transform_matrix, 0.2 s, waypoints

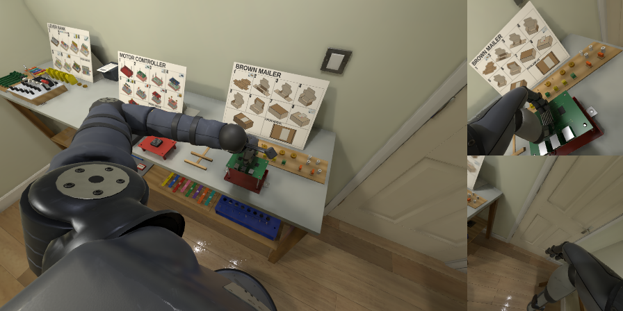R 357 -452 331, 0 0 -100, 100 0 0, 96, tips 15 -12 123, 21 106 124, 4 106 125, -13 107 122, -28 104 102. L 463 256 108, -1 0 -100, -98 -21 1, 22, tips 15 -28 124, 24 -65 125, 6 -65 125, -10 -42 56, -22 -42 51. Base. Head 38 50. Camera 110 47 622, 50 40 -77, 62 -78 0
right matrix: 0.000 1.000 -0.001 0.357 1.000 0.000 0.001 -0.452 0.001 -0.001 -1.000 0.331; gripper: 0.096; thumb: 0.015 -0.012 0.123; index: 0.021 0.106 0.124; middle: 0.004 0.106 0.125; ring: -0.013 0.107 0.122; little: -0.028 0.104 0.102
left matrix: 0.212 -0.977 -0.006 0.463 -0.977 -0.212 -0.001 0.256 0.000 0.006 -1.000 0.108; gripper: 0.022; thumb: 0.015 -0.028 0.124; index: 0.024 -0.065 0.125; middle: 0.006 -0.065 0.125; ring: -0.010 -0.042 0.056; little: -0.022 -0.042 0.051
base: 0.000 0.000 0.000
head: 0.670 0.880

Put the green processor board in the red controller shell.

right matrix: 0.000 1.000 0.000 0.357 1.000 0.000 0.001 -0.452 0.001 0.000 -1.000 0.331
left matrix: 0.207 -0.978 -0.008 0.462 -0.978 -0.207 -0.004 0.257 0.002 0.009 -1.000 0.095; gripper: 0.007; thumb: 0.016 -0.038 0.122; index: 0.023 -0.060 0.124; middle: 0.006 -0.060 0.123; ring: -0.011 -0.042 0.057; little: -0.021 -0.041 0.052
head: 0.667 0.880
